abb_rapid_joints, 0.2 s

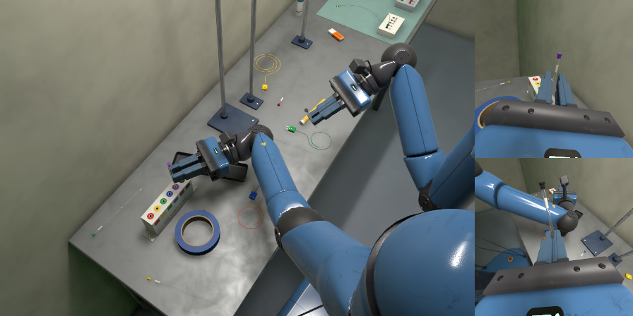R joints 33 -8 132 69 -110 105, 393 -187 216, 40 79 -47, 92 -34 21, 4. L joints -38 31 46 -86 -102 -77, 583 102 135, 42 91 -1, 91 -42 0, 13. Torso joints 656. Base. Camera 161 377 946, 35 -42 -84, -77 -63 -1
T_ROB_R: MoveAbsJ [33.4,-8.5,132.1,69.3,-109.9,104.7], vmax, fine, tool0;
T_ROB_R: g_MoveTo 4.2;
T_ROB_L: MoveAbsJ [-37.7,30.6,46.2,-86.5,-102.3,-76.6], vmax, fine, tool0;
T_ROB_L: g_MoveTo 13.2;
Set_torso [655.9];
Set_base [0.0,0.0,0.0];

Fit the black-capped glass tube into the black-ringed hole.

T_ROB_R: MoveAbsJ [33.4,-8.5,132.0,69.3,-110.0,104.7], vmax, fine, tool0;
T_ROB_R: g_MoveTo 5.8;
T_ROB_L: MoveAbsJ [-39.1,31.6,44.5,-86.0,-103.7,-75.8], vmax, fine, tool0;
Set_base [0.0,-0.2,0.0];
